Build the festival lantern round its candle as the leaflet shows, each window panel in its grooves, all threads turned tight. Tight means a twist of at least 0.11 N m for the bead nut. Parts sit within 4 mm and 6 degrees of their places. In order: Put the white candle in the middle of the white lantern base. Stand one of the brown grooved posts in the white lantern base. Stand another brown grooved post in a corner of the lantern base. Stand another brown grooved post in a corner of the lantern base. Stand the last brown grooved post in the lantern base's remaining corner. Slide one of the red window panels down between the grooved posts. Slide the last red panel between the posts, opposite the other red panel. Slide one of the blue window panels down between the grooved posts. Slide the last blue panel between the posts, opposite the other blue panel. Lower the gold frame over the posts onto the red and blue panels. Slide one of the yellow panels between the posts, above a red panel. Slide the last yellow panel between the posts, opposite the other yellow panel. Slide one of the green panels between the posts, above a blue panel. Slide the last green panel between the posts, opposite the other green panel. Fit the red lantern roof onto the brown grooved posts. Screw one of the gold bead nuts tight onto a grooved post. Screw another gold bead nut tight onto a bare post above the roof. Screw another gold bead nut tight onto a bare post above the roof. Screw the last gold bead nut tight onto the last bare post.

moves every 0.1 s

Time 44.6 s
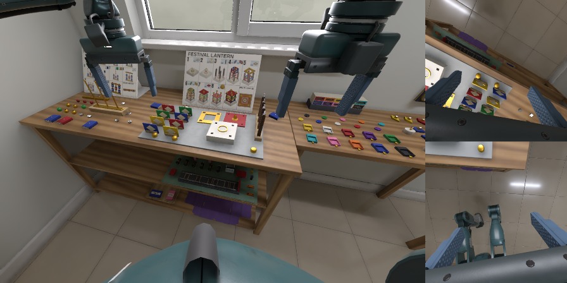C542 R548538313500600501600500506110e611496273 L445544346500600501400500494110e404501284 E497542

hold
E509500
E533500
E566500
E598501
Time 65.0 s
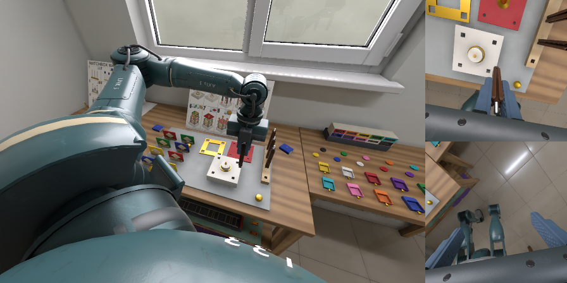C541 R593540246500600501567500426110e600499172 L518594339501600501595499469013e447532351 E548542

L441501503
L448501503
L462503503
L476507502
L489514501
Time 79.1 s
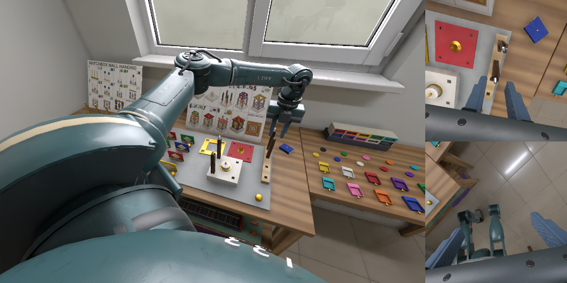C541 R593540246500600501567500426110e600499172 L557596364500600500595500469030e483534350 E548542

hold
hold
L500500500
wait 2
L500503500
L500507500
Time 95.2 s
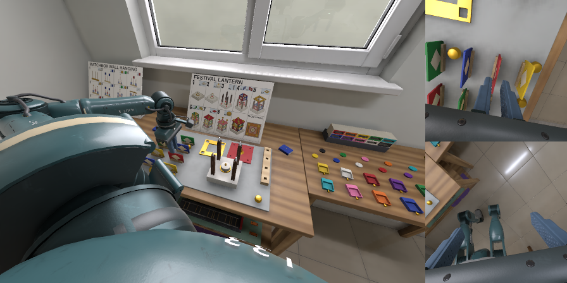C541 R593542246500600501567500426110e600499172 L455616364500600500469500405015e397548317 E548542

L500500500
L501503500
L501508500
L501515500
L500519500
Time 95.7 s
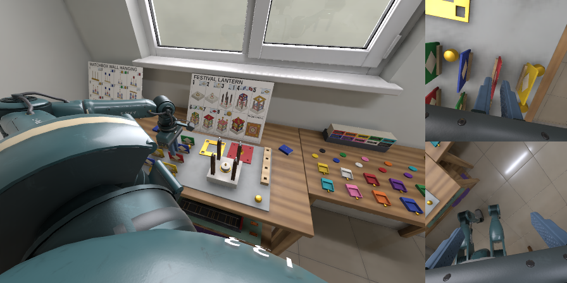C541 R593542246500600501567500426110e600499172 L455620364500600500469500405015e398548318 E548542

L500515500
L500509500
hold
L500501500
L500500500500500500484
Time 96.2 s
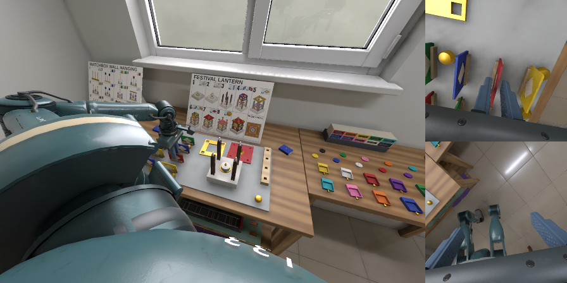C541 R593542246500600501567500426110e600499172 L455625364500600500469500405015e398547319 E548542

hold
L500501500
hold
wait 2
L500496500
L500489500
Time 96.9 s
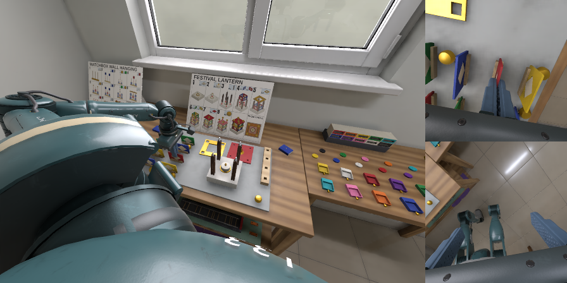C541 R593542246500600501567500426110e600499172 L455624364500600500469500405002e398547319 E548542

L501478500
L505468499
L515462498e503503504
L525460497
L536459496
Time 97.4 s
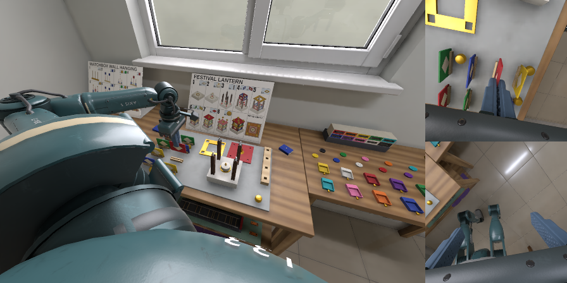C541 R593542246500600501567500426110e600499172 L460608363501600500469501405002e399547320 E548542

L544459494
L548459493
L549460493
L549465494500500500500
L549472494
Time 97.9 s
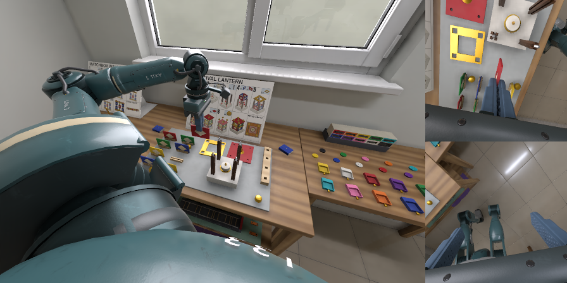C541 R593542246500600501567500426110e600499172 L487584360500600500469500405002e416541338 E548542

L549482494
L547491494e540485520
L540499495e535488515
L530505496e527494510
L517513498e515499505
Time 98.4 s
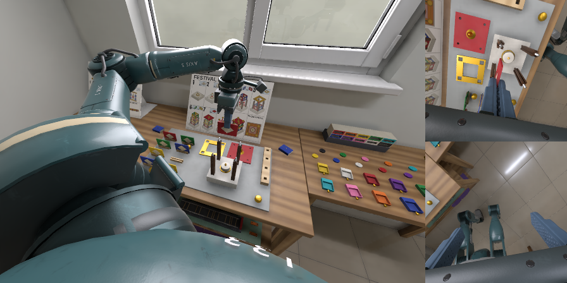C541 R593542246500600501567500426110e600499172 L510580357500600500469500405002e436534348 E548542

L507516499
L502510499
hold
hold
hold
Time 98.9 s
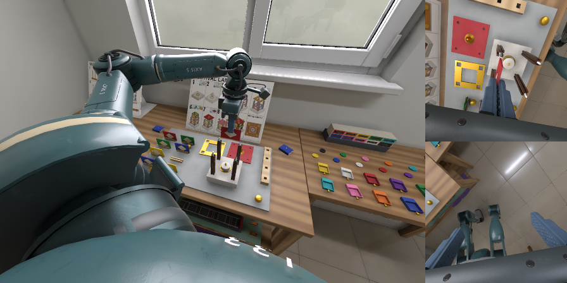C541 R593542246500600501567500426110e600499172 L512584356500600500469501405002e437535349 E548542

L500502500
L500504500
L500505500
L500505501
L500505500
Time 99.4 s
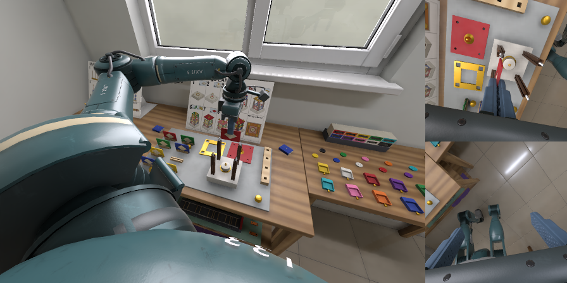C541 R593542246500600501567500426110e600499172 L512587357500600500469501405002e438535349 E548542

L500505500
L500505500
L500506500
L500506500
L500505500
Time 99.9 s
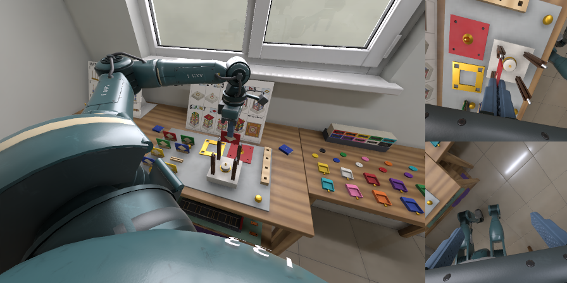C541 R593542246500600501567500426110e600499172 L512590357500600500469500405002e437536349 E548542

L500504500
hold
hold
hold
L500505500
L500513500
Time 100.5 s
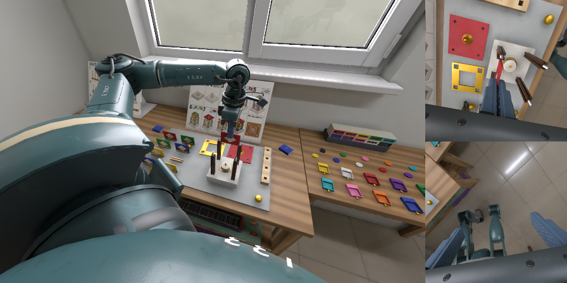C541 R593542246500600501567500426110e600499172 L512591357500600501469501405002e437537349 E548542

L500525500
L500534500
L500538500
L500537500
L500531500
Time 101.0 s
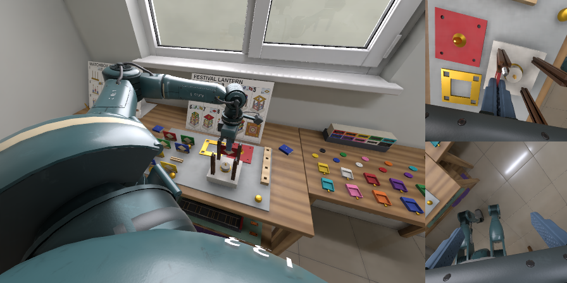C541 R593542246500600501567500426110e600499172 L512609357500600501469500405002e439541349 E548542

L500523500
L500513500
L500506500
hold
L500501500
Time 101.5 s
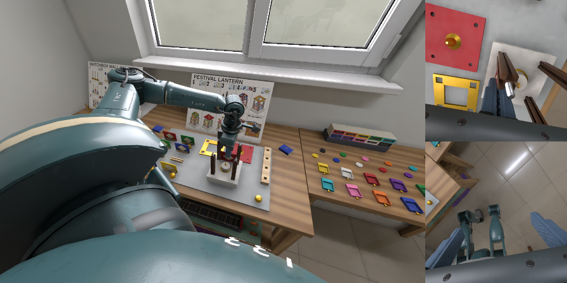C541 R593542246500600501567500426110e600499172 L512616357500600501469501405002e439543350 E548542

Le501497501
hold
hold
L500501500499499500514
hold
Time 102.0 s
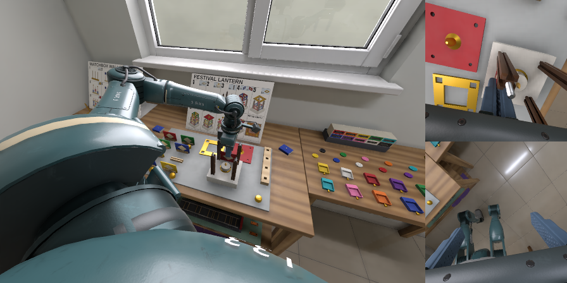C541 R593542246500600501567500426110e600499172 L512616357500600500469500405007e440543350 E548542

L500500500500500500500
hold
hold
hold
L500494500
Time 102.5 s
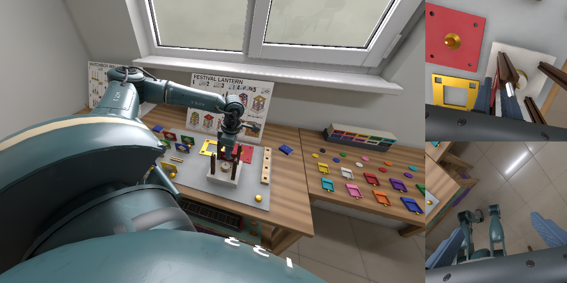C541 R593542246500600501567500426110e600499172 L512616357500600500469500405016e439543350 E548542

L500487500
L500475500
L500465500
L500458501
L499457501
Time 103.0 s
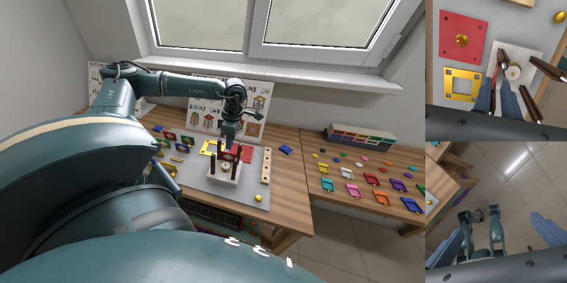C541 R593542246500600501567500426110e600499172 L512601357501600500469500405016e437539349 E548542

L494463504
L486473509
L473486517
L462497524
L454507528
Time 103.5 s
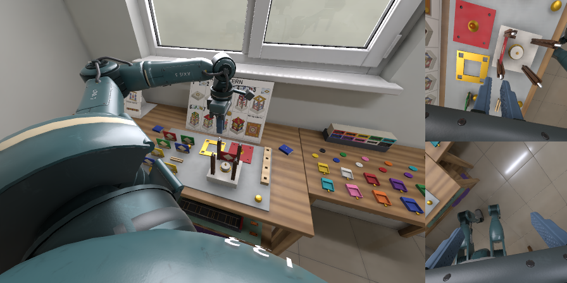C541 R593542246500600501567500426110e600499172 L501588364501600500469500405016e428539345 E548542

L449514531
L448521532
L449525532
L448526532
L448526532
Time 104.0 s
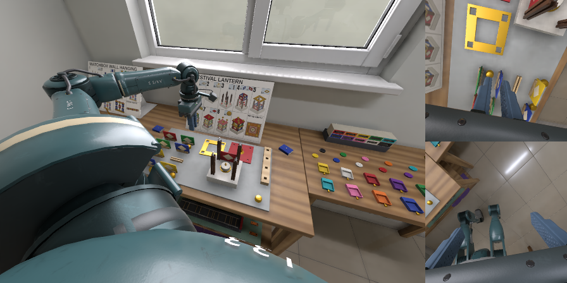C541 R593542246500600501567500426110e600499172 L472600381501600500469500405016e413542335 E548542

L449526531
L449526531e494504493
L452524530e498504497
L457522526
L470515519
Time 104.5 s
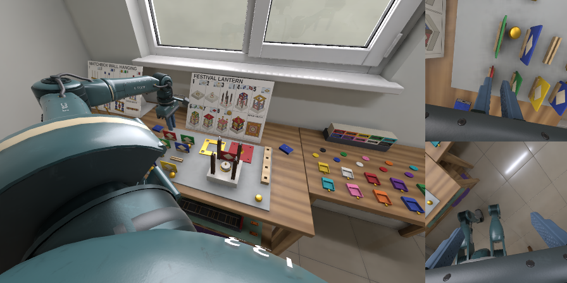C541 R593541246500600501567500426110e600499172 L445613397501600499469500405016e410543332 E548542

L482509512
L492504506
hold
hold
hold
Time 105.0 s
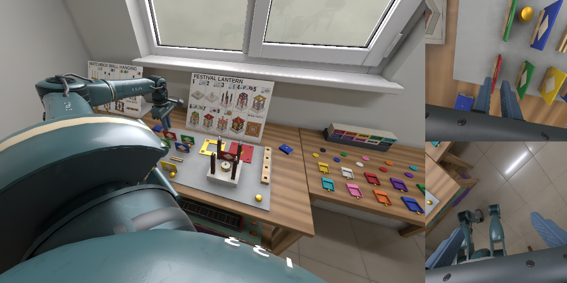C541 R593541246500600501567500426110e600499172 L440615400500600500469500405016e410543333 E548542

hold
L501504500
L501509500
L500515500
L500518500500501500500
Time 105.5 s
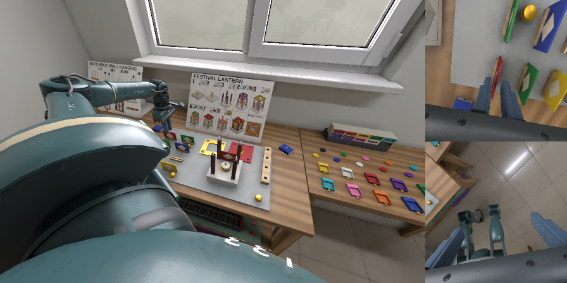C541 R593541246500600501567500426110e600499172 L440620400500600500469500405016e411543334 E548542

L500514500
L500508500
hold
hold
L500500500500500500484
hold
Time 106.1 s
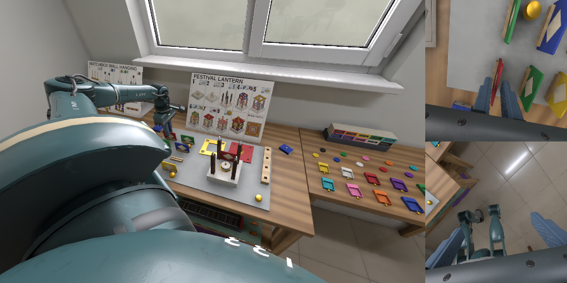C541 R593541246500600501567500426110e600499172 L440623400500600500468500405015e412544335 E548542

L500501500
hold
hold
hold
L500497500
L500492500
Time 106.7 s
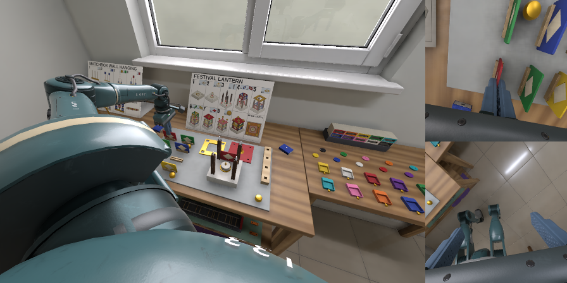C541 R593541246500600501567500426110e600499172 L440623400500600500468500405002e412544335 E548542

L500483500
L501475499
L505471495
L511470490
L521469480
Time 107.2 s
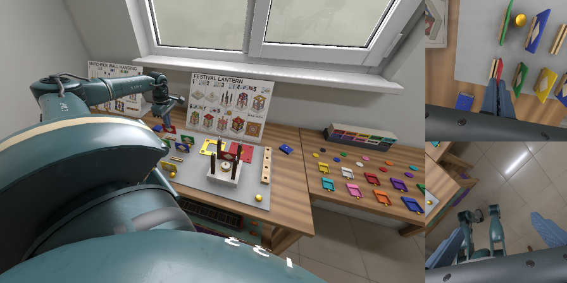C541 R593541246500600501567500426110e600499172 L443610398500600500468500405002e409543332 E548542

L530468471
L536468465
L540468461
L541469460
L541470460
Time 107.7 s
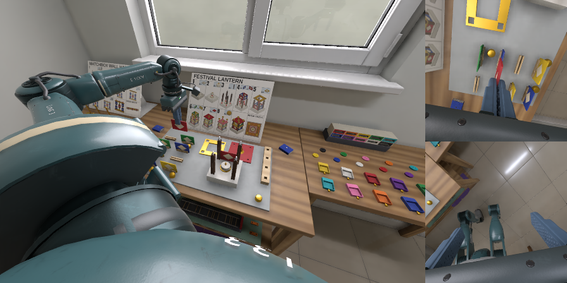C541 R593541246500600501567500426110e600499172 L463592379500600501469501405002e406542329 E548542

L541471460
L541474460500500500500
L542482460
L542490460
L541496460
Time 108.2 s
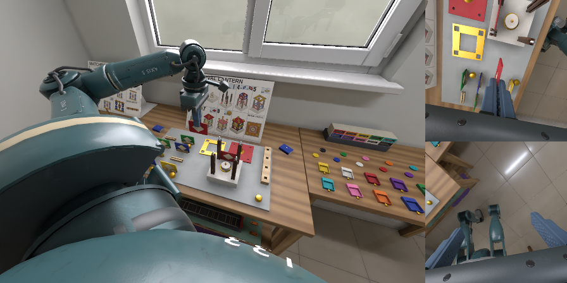C541 R593541246500600501567500426110e600499172 L485580357500600501469501405002e415541337 E548542

Re500500500 L541499461e529494520
L539501463e531492519
L534500467
L524502476
L515504485
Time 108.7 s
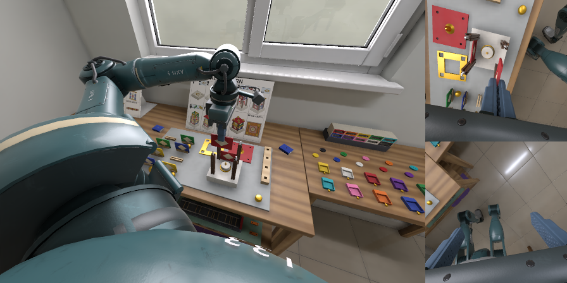C541 R593541246500600501567500426110e600499172 L504580339500600501469501405002e430538346 E548542

L507508493
L502511498
L500508500
hold
hold
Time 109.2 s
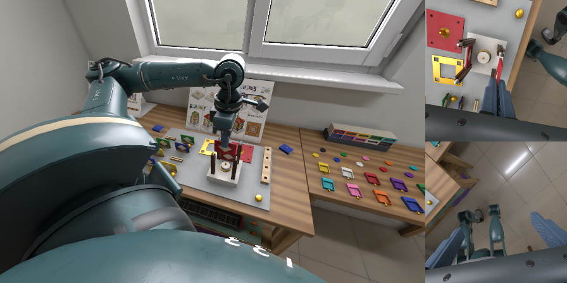C541 R593541246500600501567500426110e600499172 L506584337500600501469501405002e432539347 E548542

hold
L500501500
L500503500
L500505500
L500506500
L500505500
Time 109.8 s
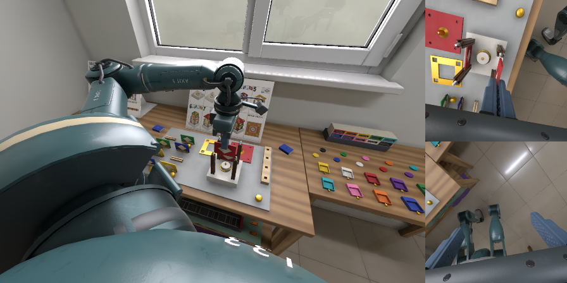C541 R593541246500600501567500426110e600499172 L506586337500600501469501405002e432539347 E548542

L500505500
L500505500
L500506500
L500506500
L500505500
